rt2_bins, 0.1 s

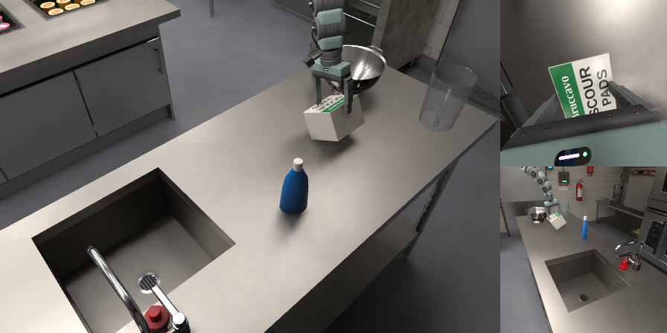R 516 475 1038, -1 22 -97, 6 -97 -22, 110. Base. Camera 1374 1124 1822, -44 -55 -72, -78 63 0

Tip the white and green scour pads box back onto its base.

0 129 119 135 123 128 128 0 128 128 128
